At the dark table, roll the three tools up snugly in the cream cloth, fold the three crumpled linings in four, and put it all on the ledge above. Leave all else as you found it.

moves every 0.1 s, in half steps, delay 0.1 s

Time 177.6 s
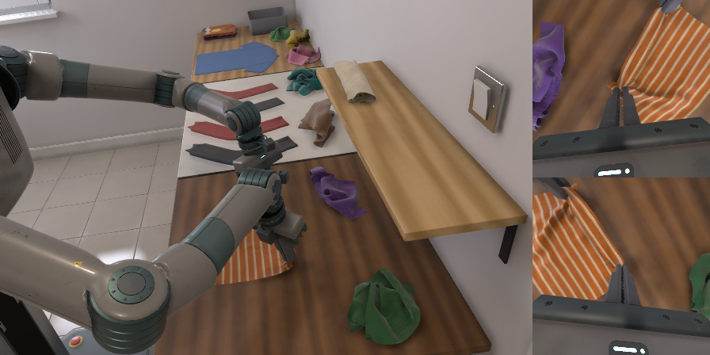C533 R494685434516596523582500443002e439612346 L486685481520596481429500430007e413619555

R499478486 L497480516
R492462481500500500507 L490464523500500500507
R478446476 L479448528
R466442475 L471442530500498500500
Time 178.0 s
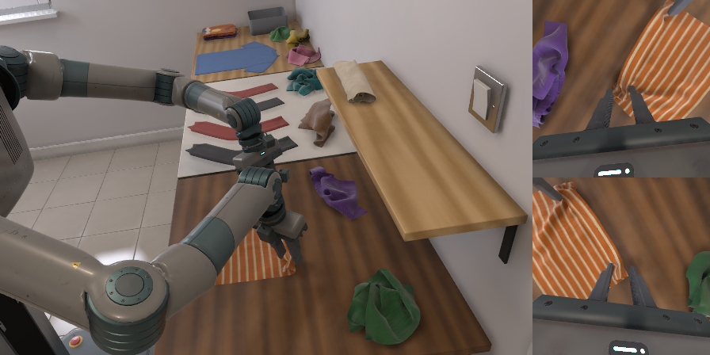C533 R494683432516596523582500443034e439611344 L486683483520596481429500430034e412617556

R454456480498502502500 L464456523502498502500
R445474487496504504500 L459474512504498504500
R436490492494506503500 L451492504503498506500
R428500496493506505500 L446500501505498507500
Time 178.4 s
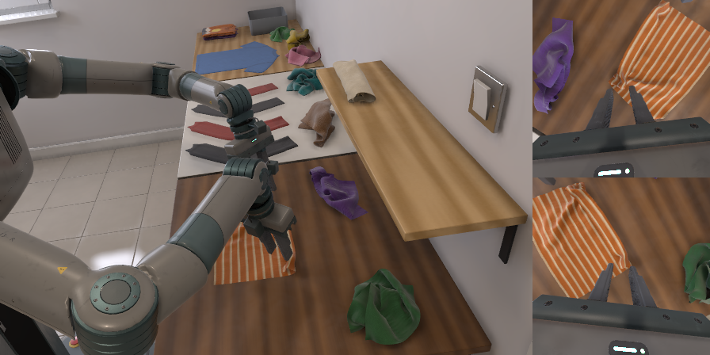C533 R488675429516596522581500442034e438608338 L481675487519596481430500429034e410614562

R420506495493506505500 L436506498506498505500
R410508496493506505500e493506487 L430508498506498505500
R402512497493506505500 L422512495506498505500
R394516498495506506500 L418516495505498507500
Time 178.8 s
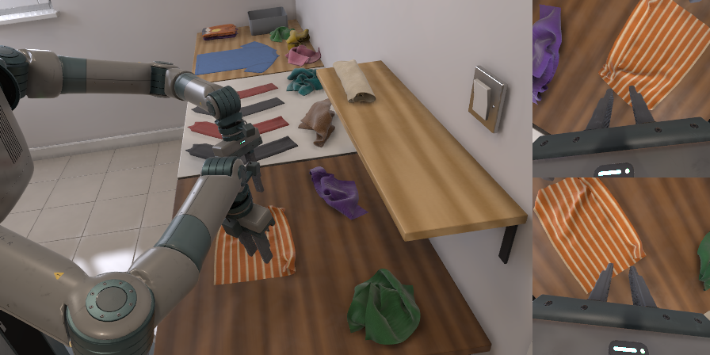C533 R476676428514597518579500439034e437609336 L472676487517597484431500428034e407614564

R398520499496506504500 L420520495e483510513
R406522500496504504500 L426522493504498504500
R424518499 L440518495
R440514501498502504500 L452514496502498504500
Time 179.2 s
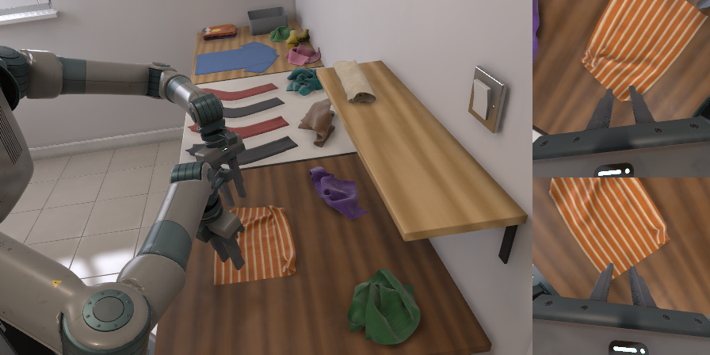C533 R459679428513598515577499436034e435612335 L459679487514598487431501427034e404616567

R462510501 L470508497
hold
hold
hold
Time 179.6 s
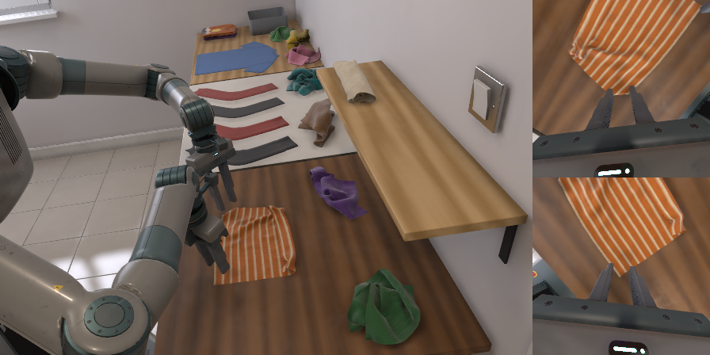C533 R452681428512598514577500436034e434614335 L453681486513598488432500427034e402618568

hold
R498504500 L500504500
R500510500 L500510500
R502520502 L502520502
R502528502 L504526504
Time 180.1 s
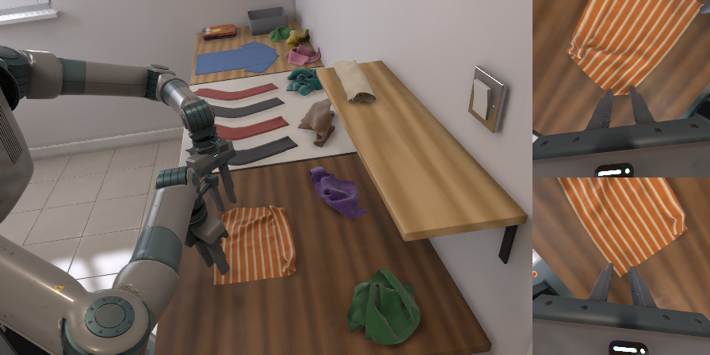C533 R452682428511598513577500436034e434615335 L453683486513598488432500427034e402618568

R502534504 L504532504
R502534502 L504532504
R504528502 L502528502502502498500
R502522502 L502522502
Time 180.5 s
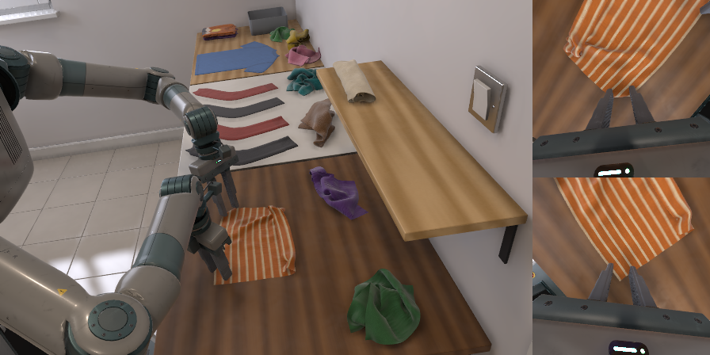C533 R453688429511598513577500436034e433617336 L454688487513598488432500427034e401620567

hold
L500504502500500500500
L500500500
hold
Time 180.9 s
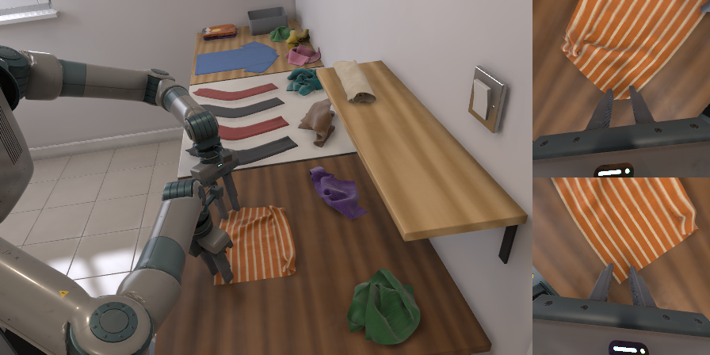C533 R453690429511598514577500436034e433619336 L454690487513599489431500427034e401621567

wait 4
R498500500 L498500500
R500502500 L498502500
R500504500 L498504498
R500504500498500500496 L498504498500500500495
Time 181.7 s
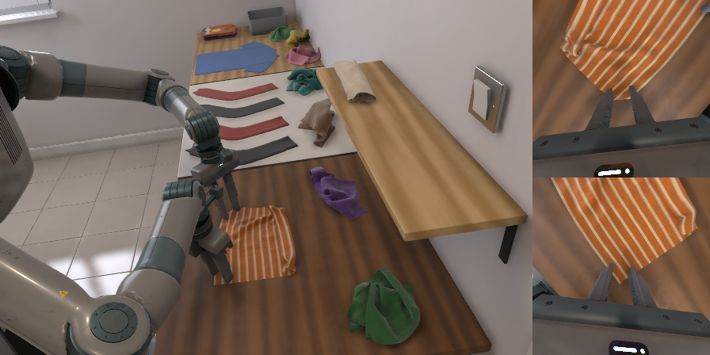C533 R453690429511598514577500436034e433619336 L454690487513599488431500427034e401622567

R498504500 L498504498
R498504502 L500504498
hold
hold
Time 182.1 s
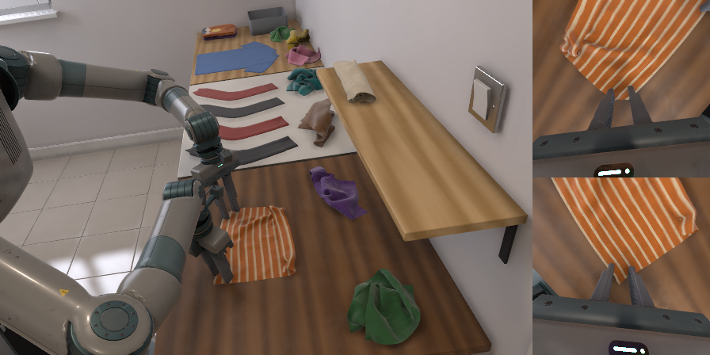C533 R453691429511599513577499436030e433619337 L454691487513599488431500427029e401622567

hold
R498502500502500500495 L498502498500500500495
hold
R498502500 L498504498
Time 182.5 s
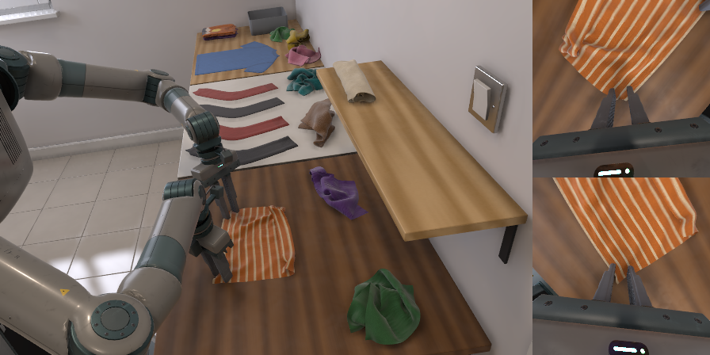C533 R453691430511599513577500436025e433619337 L455691487512599488431500427024e401622566

R498504502
R498502502500500500496 L498502498500500498496
L498502496
R498502502500500500495 L498504496500500500496
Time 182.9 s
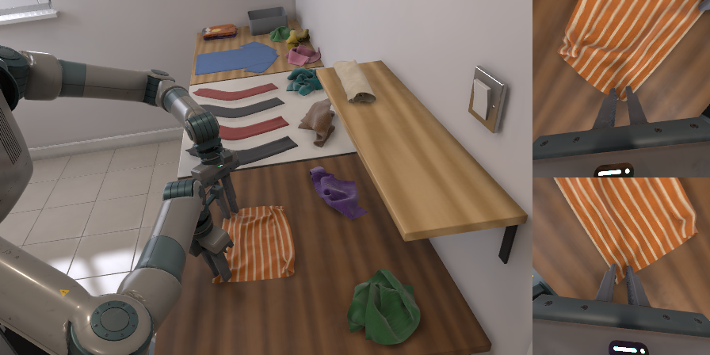C533 R453691430511599513577500436021e433619337 L455691487513598488431500427021e401622566

hold
R498504502500500500496 L498504496500500500495
R498504502 L498502496
R498502502500500500497 L498502496500500500497
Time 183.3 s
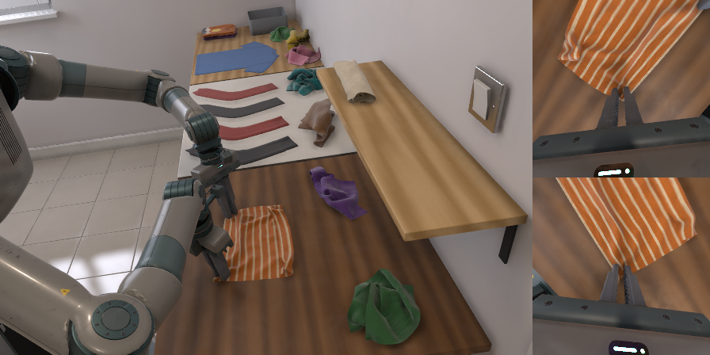C533 R453691430511599513577500436012e433619337 L455691486513598488431500427012e401622566

R498502504
L498504496
hold
R498504502
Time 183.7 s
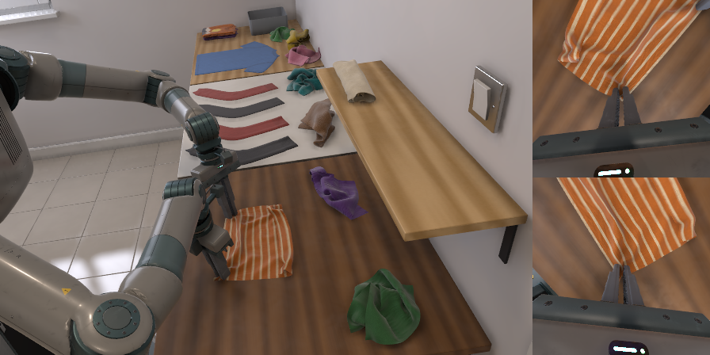C533 R453691430511599513577500436009e433619338 L455691486513598488431500427009e401622566

L498502498
hold
hold
R498502500
hold
L498504500
hold
R498504500
L498502500
hold
hold
L498504498
hold
R498502500
L498502500
R498504502
hold
L498504500
R498502500
hold
R498504500
L498502500
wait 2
L498504498
R498502500
hold
L498502500
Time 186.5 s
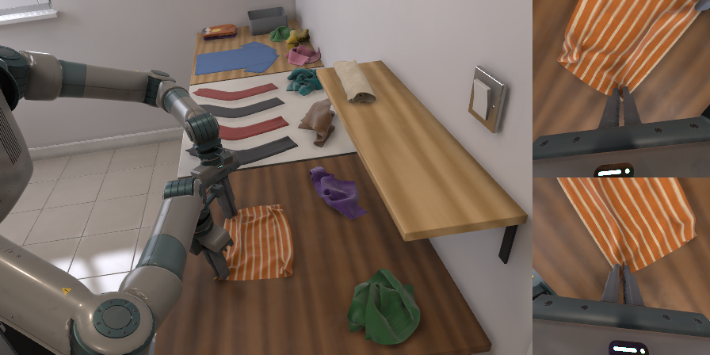C533 R453691431511599513577500436008e433620338 L455691486513598488431500427009e401622566

R498504500
hold
L498504500
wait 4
L498502500
hold
L498504500
R498502500
hold
hold
R498504500 L498502500
hold
hold
L498504498
R498502500500500500497 L498504498500500500497
R498504502
hold
R498502502500500500505 L496502498500500500505
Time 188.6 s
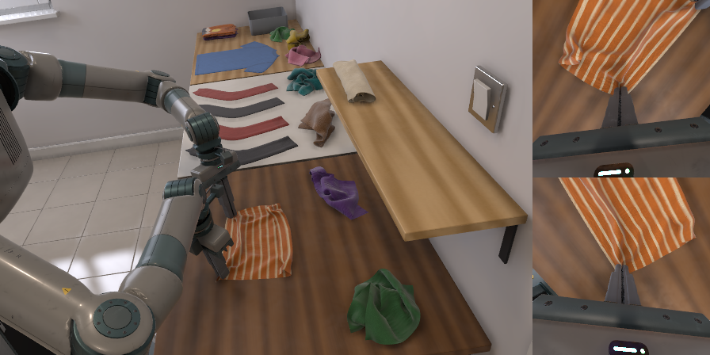C533 R453691431511599513577500436002e433620338 L455691486513598488431500427002e401622566

R498504502500500500495 L496502498500500500495
L498504498
R498502502 L498504496
hold
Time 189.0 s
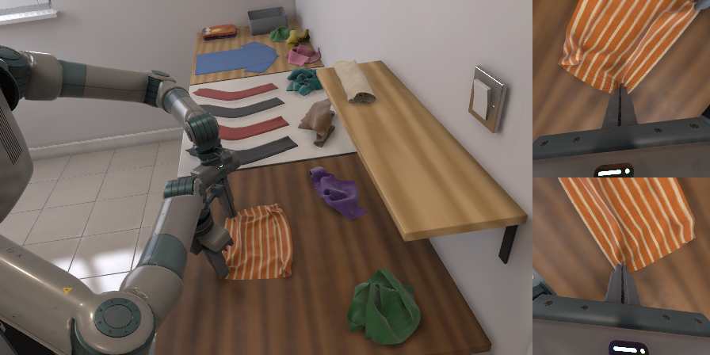C533 R453691431511599513576500436002e433620338 L455691485513598488431500427002e401622566

hold
R498504502
L498502500
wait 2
R498492500502498498500 L496492500
R502480498504496498500 L496480500498500498500
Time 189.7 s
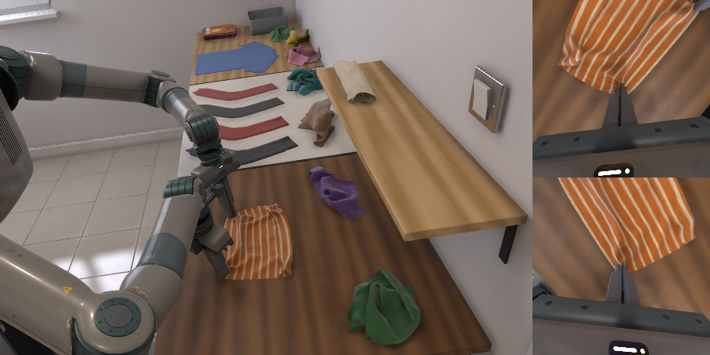C533 R453691431511599513576500436002e433620339 L455691485513598488431500427002e402622565

R507460495506494497500 L496460498496502496500
R509442493509492495500 L496440498493502493500
R511422491511490493500 L496422498491504491500
R511410491511490493500 L496410500491504491500
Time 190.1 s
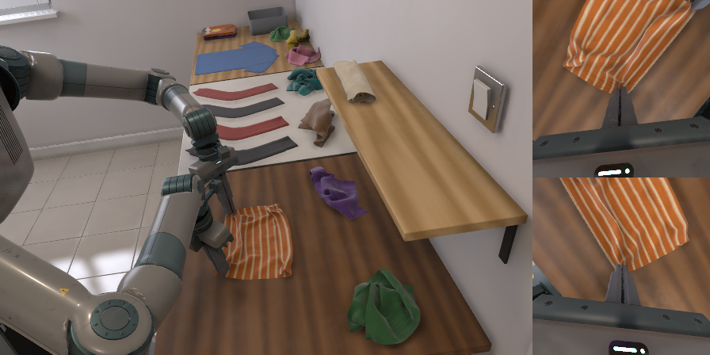C533 R454686431513598516578500438002e433617336 L455686485515598486431500428002e401620567

R509400493509490493500 L496400500493504493500
R504398496507492495500 L496398500494502495500
R500396498e515440489 L496396500
R498396498 L494396499
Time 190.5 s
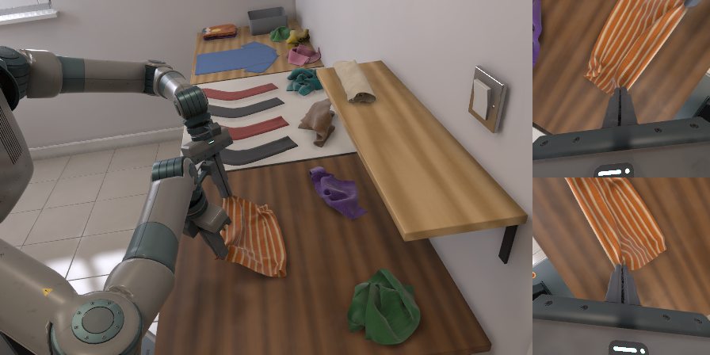C533 R456671430516596522582500442002e434610331 L454670485519596481430500429002e400614571

R498394498 L492394499
R498394498 L490394499
R498394498 L490394499
R496394500 L490396499
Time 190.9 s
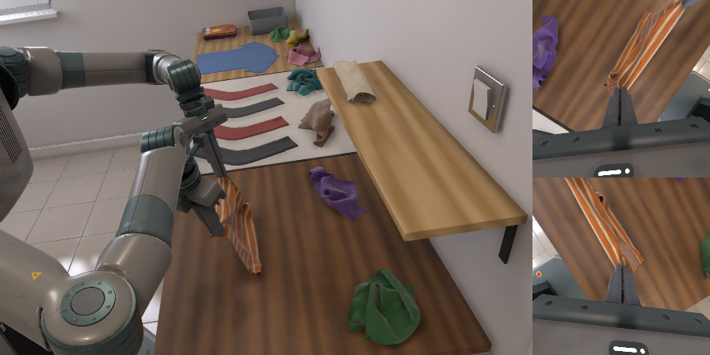C533 R456656429516596523582500443002e437600330 L454656485519596481430500429002e403606572

R496396500 L490396499e522440500
R496396500 L488396499
R496406498 L488404499
R496418498 L488418499
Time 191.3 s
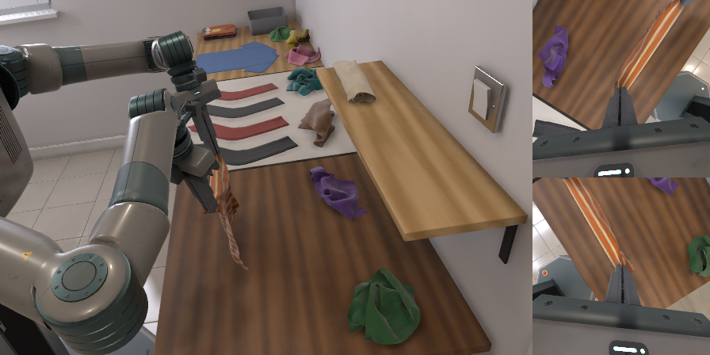C533 R456637430516596523582500443002e439590331 L452637485519596481430500429002e407596572

R496436498 L490436497
R498452498 L494452499
R498470500 L496470500
R498484500
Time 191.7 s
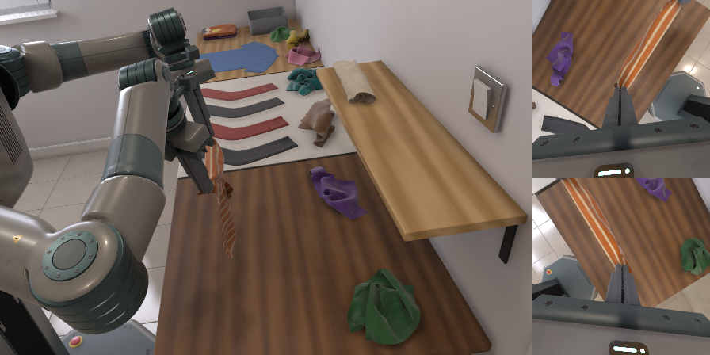C533 R455625429516596523582500443002e440583332 L451625485519596481430500429002e409590571

hold
hold
hold
hold
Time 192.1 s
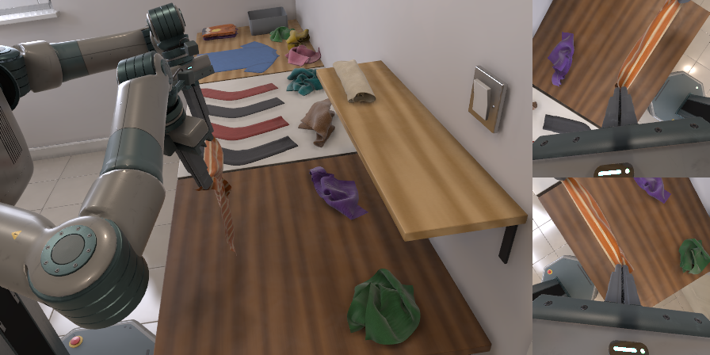C533 R456623429516596523582500443002e441582333 L451623485519596481430500429002e409589571

hold
R498498498
hold
R498498496
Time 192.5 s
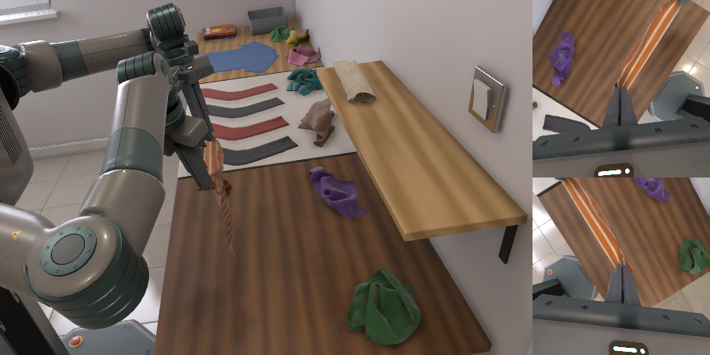C533 R455623429516596523582500443002e441582333 L451623485519596481430500429002e409589571

hold
hold
hold
hold
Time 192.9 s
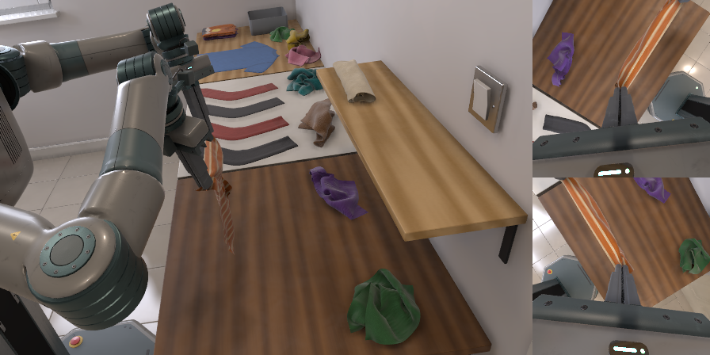C533 R456623429516596523582500443002e440582332 L451623485519596481430500429002e409589571

hold
R526450502e505466507 L526448502
R560398503 L560396505
R600332507 L600330507
R608318508e515426535 L608318508e551384444
R542418502e506454523 L540418502e515424485
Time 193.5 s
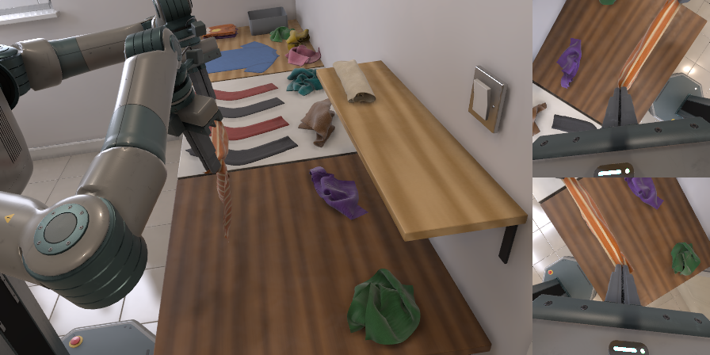C533 R463611430515596523582501443002e442574335 L459610485519596480430499429002e413581568

R450556496 L450554496
R384654490 L384654492
R392638492 L390642492
R432582494 L430586496
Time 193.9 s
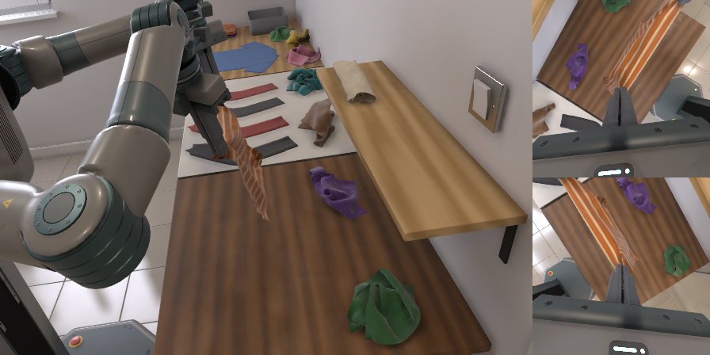C533 R464609430516596522582500443002e442572335 L459608485520596481430500429002e413576569

hold
hold
hold
hold
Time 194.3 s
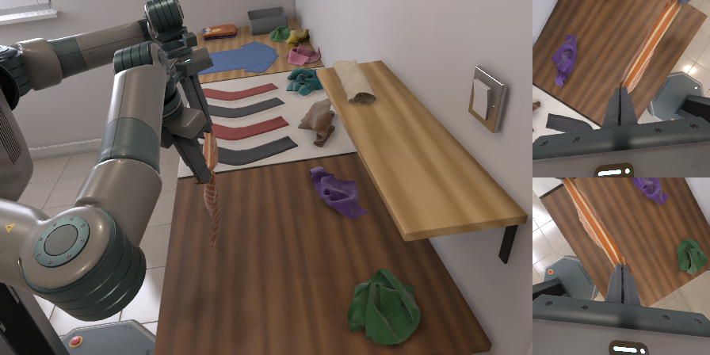C533 R456619429516596523582500443002e441579333 L451619485519596481430500429002e409582572

hold
hold
hold
hold
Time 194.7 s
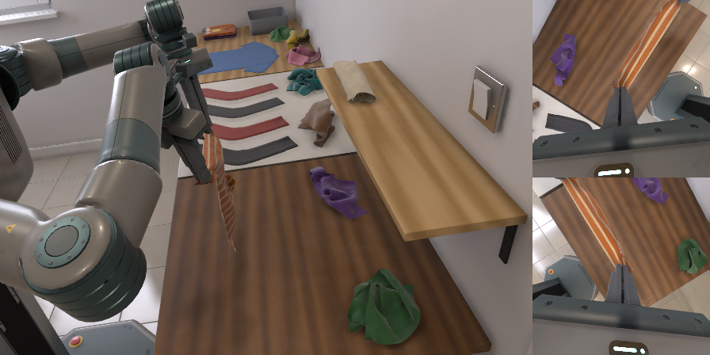C533 R455619429516596523582500443002e441579333 L451619485519596481430500429002e409582572

hold
hold
hold
hold
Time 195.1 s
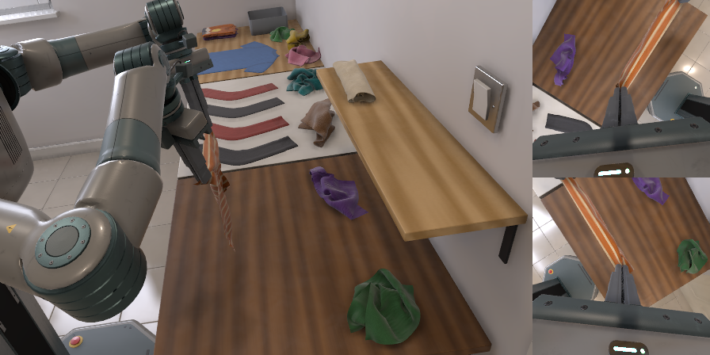C533 R456620429516596523582500443002e441579333 L451619485519596481430500429002e409582572

hold
hold
hold
hold
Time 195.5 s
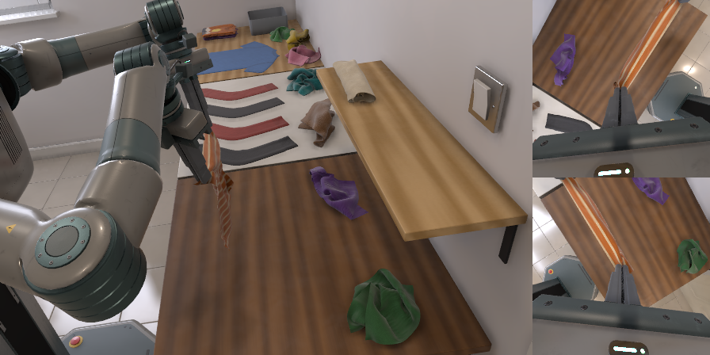C533 R456620429516596523582500443002e441579333 L451619485519596481430500429002e409582572

hold
hold
hold
hold
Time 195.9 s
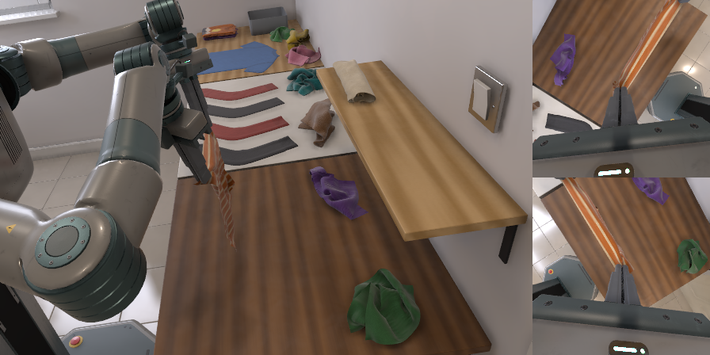C533 R455620429516596523582500443002e441579333 L451619485519596481430500429002e409582572

hold
hold
hold
hold
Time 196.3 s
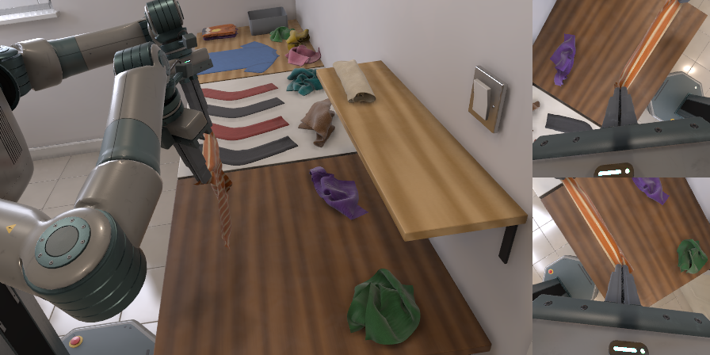C533 R456620429516596523582500443002e441579333 L451619485519596481430500429002e409582572

hold
hold
hold
hold
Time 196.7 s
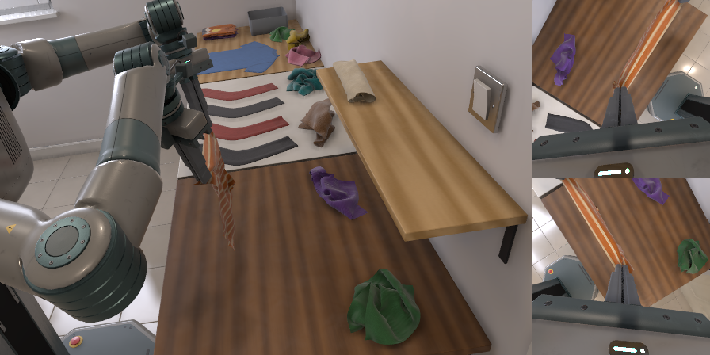C533 R456619429516596523582500443002e441579333 L451619485519596481430500429002e409582572

hold
hold
hold
R496500500500500504500 L496500500500500504500
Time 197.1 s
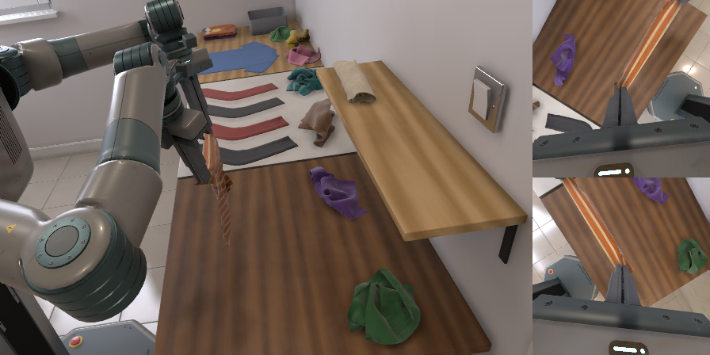C533 R456619429516596523582500443002e441579333 L451619485519596481430500429002e409582572

R492502499499500510500 L494502499499500510500
R490504499498500518500 L490504499499500516500
R486506497498500524500 L486504497498502524500
R482506496497500532500 L482506496497502532500
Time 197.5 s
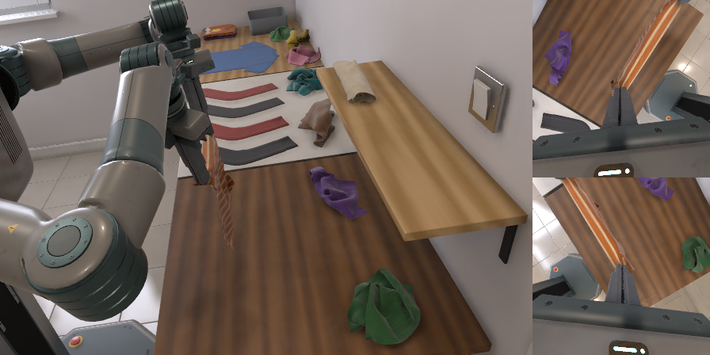C533 R455620429510597522582505443002e441579333 L450620485513597480430495429002e410583572

R478508496497500538500 L478508496497500538500
R478508498496500542500 L476510498496500540500
R476510498496500542500 L476510498496500542500
R476510498496500542500 L476510498496500544500e520508476
